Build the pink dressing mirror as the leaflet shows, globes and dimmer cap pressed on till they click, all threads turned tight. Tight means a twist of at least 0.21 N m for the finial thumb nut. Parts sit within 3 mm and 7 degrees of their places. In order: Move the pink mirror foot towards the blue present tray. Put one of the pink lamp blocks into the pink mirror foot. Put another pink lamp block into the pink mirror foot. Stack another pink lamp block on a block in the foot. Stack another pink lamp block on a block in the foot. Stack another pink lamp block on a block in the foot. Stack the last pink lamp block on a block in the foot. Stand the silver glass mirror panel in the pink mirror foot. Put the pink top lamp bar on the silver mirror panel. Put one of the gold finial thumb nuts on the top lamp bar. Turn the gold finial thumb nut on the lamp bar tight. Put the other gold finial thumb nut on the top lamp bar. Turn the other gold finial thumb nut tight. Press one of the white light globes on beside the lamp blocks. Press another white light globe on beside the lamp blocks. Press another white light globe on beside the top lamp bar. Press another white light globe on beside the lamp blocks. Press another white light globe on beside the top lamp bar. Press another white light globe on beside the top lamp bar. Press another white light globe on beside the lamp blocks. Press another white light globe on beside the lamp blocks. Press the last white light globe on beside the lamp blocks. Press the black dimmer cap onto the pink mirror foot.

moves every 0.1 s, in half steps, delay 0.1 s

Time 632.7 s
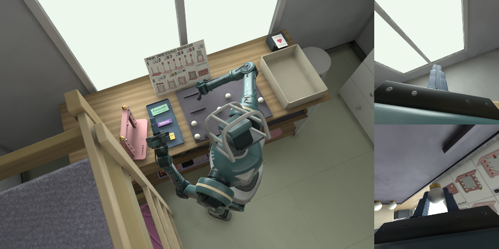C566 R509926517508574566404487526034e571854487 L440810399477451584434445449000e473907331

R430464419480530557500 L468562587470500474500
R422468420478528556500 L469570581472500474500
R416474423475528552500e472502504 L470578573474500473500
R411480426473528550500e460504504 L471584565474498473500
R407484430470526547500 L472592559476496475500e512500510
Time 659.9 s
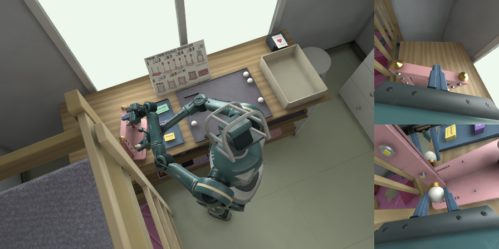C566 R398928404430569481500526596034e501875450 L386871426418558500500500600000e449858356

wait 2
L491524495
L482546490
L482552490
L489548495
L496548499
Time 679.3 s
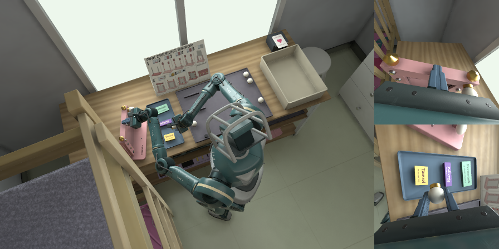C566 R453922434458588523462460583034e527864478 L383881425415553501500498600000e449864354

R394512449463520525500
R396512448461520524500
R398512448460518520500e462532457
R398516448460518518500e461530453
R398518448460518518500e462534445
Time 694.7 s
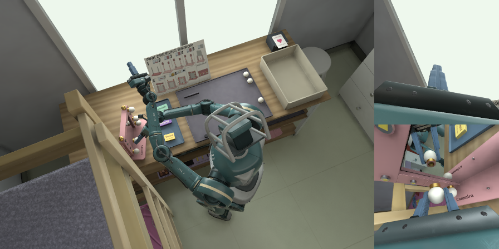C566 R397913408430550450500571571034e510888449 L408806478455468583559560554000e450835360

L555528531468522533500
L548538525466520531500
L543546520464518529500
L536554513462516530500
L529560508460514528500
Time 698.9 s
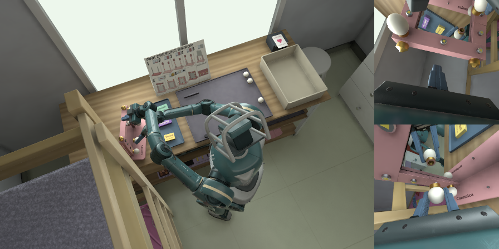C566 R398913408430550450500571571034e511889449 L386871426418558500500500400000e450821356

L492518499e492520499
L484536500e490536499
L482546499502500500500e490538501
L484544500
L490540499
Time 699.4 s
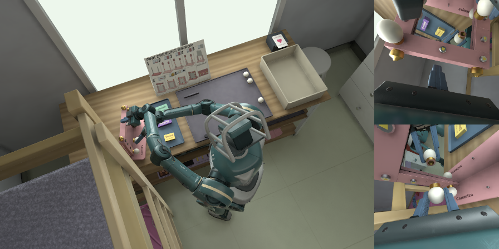C566 R398913408430550450500571571034e511889449 L383877426418558500500500400000e449827356

L496538501
L502546500
L504562501
L504566501
L504566501
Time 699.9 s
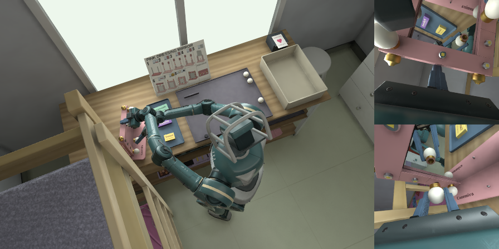C566 R399912407429550450500571571034e511889449 L381881426415553501500502400000e449832357

hold
hold
R488520488
R484536472
R481542466500502498500
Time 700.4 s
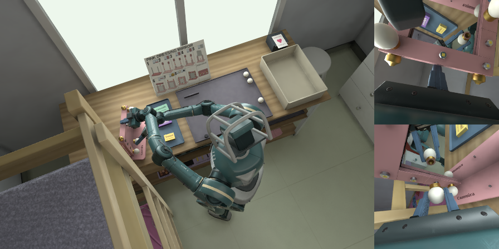C566 R398914405429550450500571571034e510889448 L381881426414551501500502400000e449832358

R480538471
R477530481
R475520492
R475510497
R478506501
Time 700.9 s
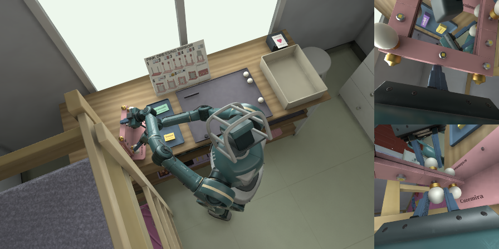C566 R393921399429550450500571571034e506890440 L381881426414551501500502400000e449832358

R484504504
hold
hold
R494506503
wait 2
R492508503
R488510504
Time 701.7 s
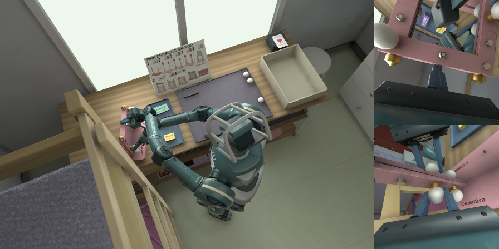C566 R392920399429550450501571571034e504889439 L381881426414551501500502400000e449832358

R489512506
hold
hold
R481510507
R473508506
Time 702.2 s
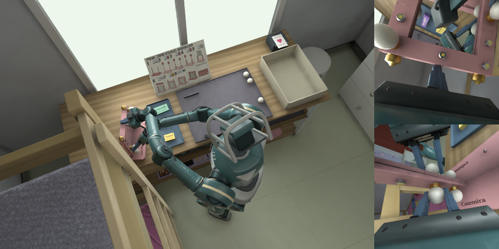C566 R391921399429550450500571571034e504889438 L381881426414551501500502400000e449832358

R469508507502502500500
R465506507
R463504509
hold
hold
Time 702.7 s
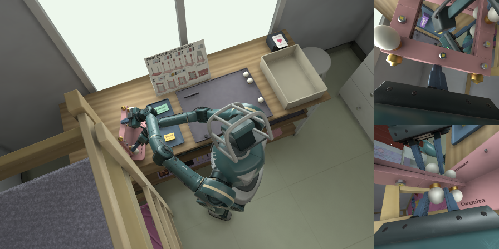C566 R390921398430551450500571571034e501887436 L382881426414552501500502400000e449832358

R482502515
hold
hold
R497512508
R513518504
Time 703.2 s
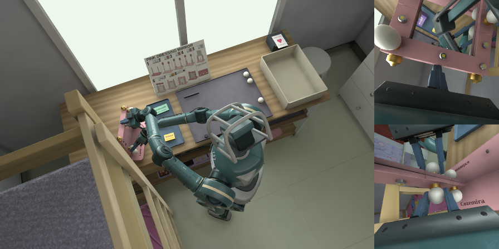C566 R389921398430551450500570571034e500886435 L381881426414552501500502400000e449832358

R514520502
hold
hold
hold
hold
R500490516498506498500e509496523 L506566501
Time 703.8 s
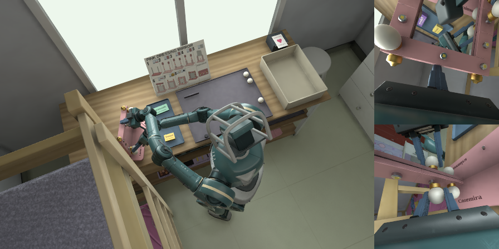C566 R391922398429550451501570571034e504889437 L381881426414552501500502400000e449832358

R508472527498512498500 L508566501
R510464539 L510566501
R506466542 L510566499
R498480531
hold
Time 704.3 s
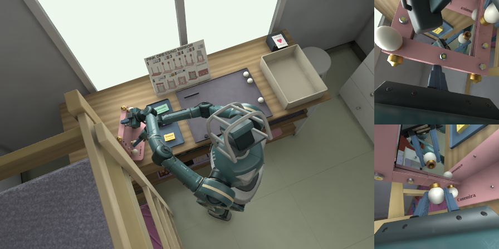C566 R394914405426550455505571571034e507888446 L382881426414551501500502400000e449831358

hold
hold
L506566501
R494510499
R491526481500500500500
R487544464
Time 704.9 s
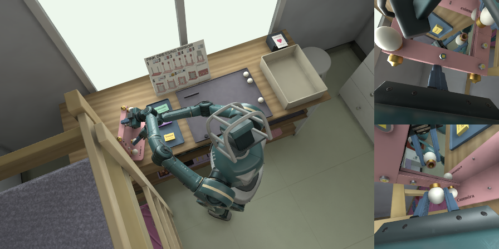C566 R394913406426550454504571571034e508888446 L382881426414551501500502400000e449831358

R480544462
R474534473
R472522488
R474512500
R482508505
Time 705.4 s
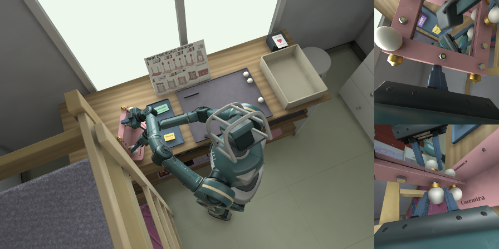C566 R390921398426550454504571571034e503889438 L382881426414551501500502400000e449831358

R488508504
hold
hold
R484506504
R477504505
R473504506
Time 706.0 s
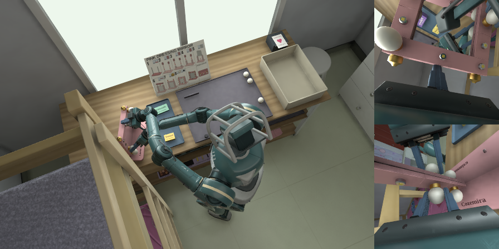C566 R388921398427550454504571571034e502887436 L382881426414551501500502400000e449831358

R469502507
R469502507
R469500507
hold
hold
R484508504
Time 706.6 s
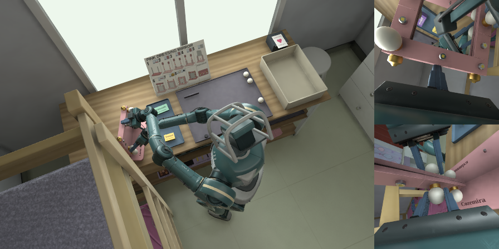C566 R388921398428551453504571571034e501886435 L382881426414551500500502400000e449832358

R498514500
R500516500
R500514500
hold
R498514500
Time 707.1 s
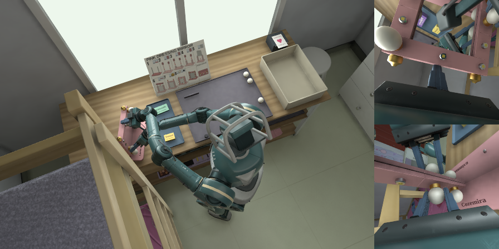C566 R389921398426549455504571571034e502888436 L382881426414551501500502400000e449831358

hold
R500518500
R502520498
hold
hold
R506524497
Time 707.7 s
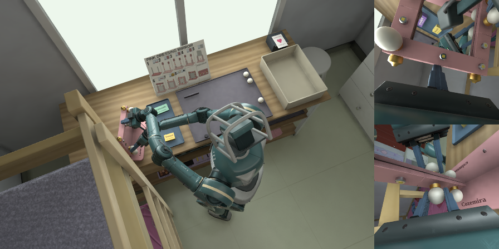C566 R389921398425548455503571571034e503889436 L382881426414551501500502400000e449831358

R508526497
hold
hold
R494512501
R494506501
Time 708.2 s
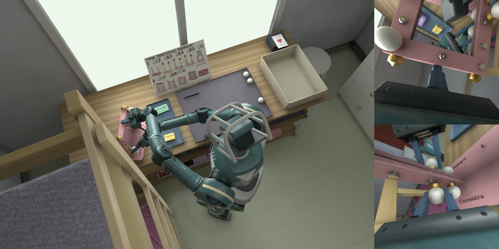C566 R391923397426550455504571571034e504890437 L382881426414551501500502400000e449831358

R499504506 L504562499
R513500522 L502538500
R531494544e536508551 L500508502496502484500
R542486569e548506568 L513472506494506487500
R550480582e554502567 L531440516491512491500
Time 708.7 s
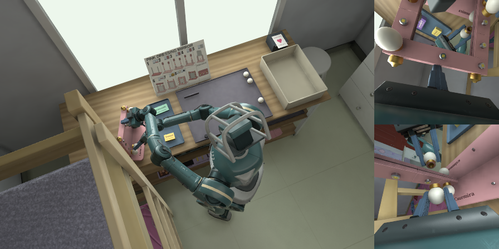C566 R395922404426550455505571571034e508891442 L382881426417556501499500400000e449830357

R551478588e553498561 L554438539474532490500e510464501
R545484591e550494555 L572464564460554486500
R540490595 L580488578457566484500
R538488594 L584496579462568485500
R534488580 L583504575468568488500
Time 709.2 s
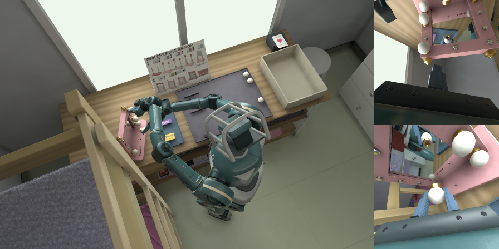C566 R408917429426550454505571571034e522890459 L399870441428568516457475413000e452822358

R527492563 L581510569476566489500
R515496536 L580514563482564490500
L579512561489560492500
L581510559493558491500
L579508555497556492500
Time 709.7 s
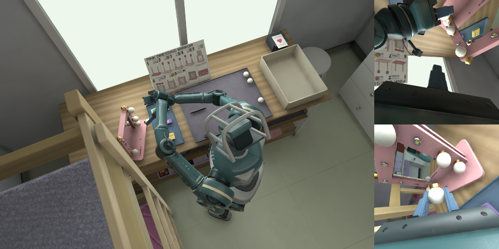C566 R413915440427550454505571571034e528889465 L422871459452578540415468459000e455824363

L576506552503554493500
L576502548507552495500
L575498546512548496500
L575494544516546496500
L573490542518544495500
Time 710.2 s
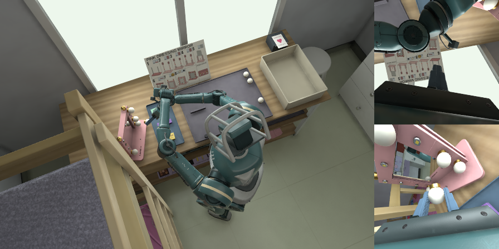C566 R412915440427550454505571571034e528889464 L441872472478577560404473499000e456829364

L568486539520540495500
L564480537523538495500
L561476534526534496500
L555472531530530496500
L551468529532526495500
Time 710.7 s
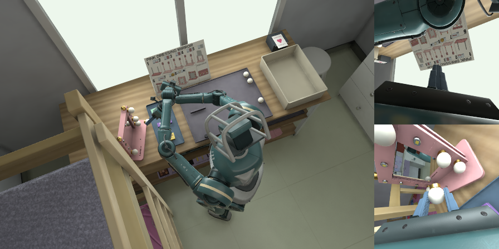C566 R412915440427550454505571571034e528889464 L461866483508561579409473531000e456836365

L542462526534522495500
L540460523534520495500
L531458520536514495500
L523454517538510495500
L512452512537504493500
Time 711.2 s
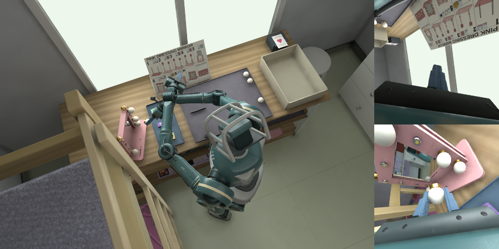C566 R412915440427550454505571571034e528889464 L471855490525533591414465536000e456846366

L501454510537500491500
L491454505537496491500
L484456502537492491500
L471460498535488491500
L461466493531484490500
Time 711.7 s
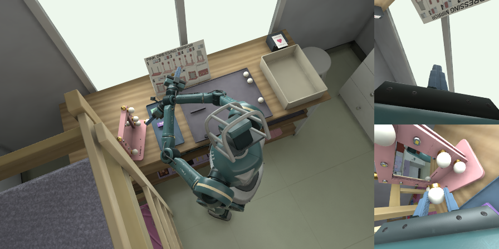C566 R412915440427550454505571571034e528889464 L469843491523498597410462520000e457858365

L452470489529478488500
L445476486528476486500
L437486481524474484500
L432498477518472485500
L428504474516470484500e468492474
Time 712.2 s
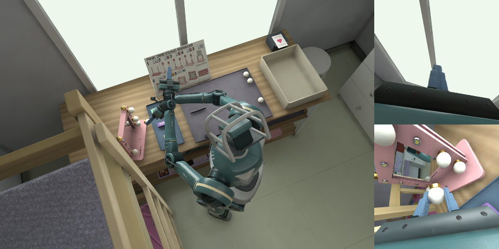C566 R412915440427550454505571570034e528889464 L456837488503474596405470494000e461870363

L425512470514468482500e468488476
L423524467510466482500e481504479
L422534465506466483500e493520481
L424542462503466481500e499526482
L425544458503466479500
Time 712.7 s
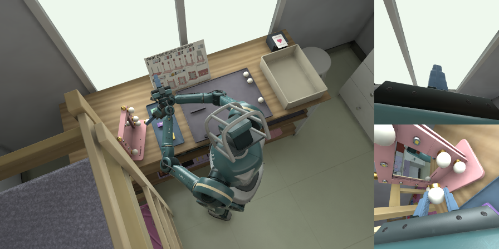C566 R412915440427550454505571570034e528889464 L433843478466466588409489460000e455871357

L431554455499468480500
L433564453495470479500
L436570451493470479500
L442572448493470479500
L446578447491470477500
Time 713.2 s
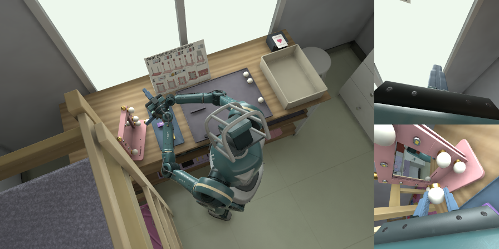C566 R412915440427550454505571571034e528889464 L415859465436479574424504435000e456880351

L452582446488472475500
L460586443486474476500e515536480
L467590440486476476500
L473594439484476474500
L475594439484476474500
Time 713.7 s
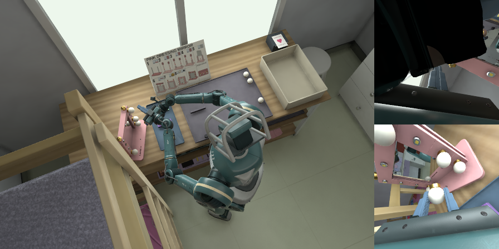C566 R412915440427550454505571571034e528889464 L404883449417503556444510418000e459889346

L478602432482476474500
L488612431478480475500
L498620428477482477500
L506622428475482479500
R502496500503500493500 L511604434477482479500
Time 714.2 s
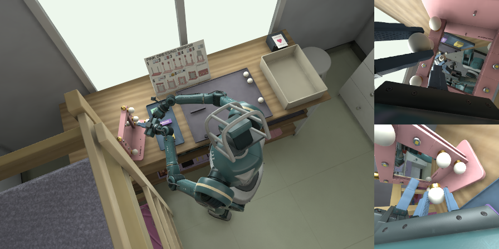C566 R412915440426548454503571570034e529890464 L401909431414535537463510407000e462896339

R502504502 L511594434479484477500
L512580440483486478500
L509564452487488482500
L506538473492494489500
L501514492497498496500
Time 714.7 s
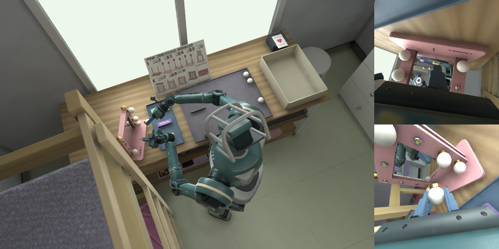C566 R412915440427550454504571571034e528889464 L404931416420556520477500403000e466902333

hold
L500498502
hold
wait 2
R504496499 L500498500
R506494497
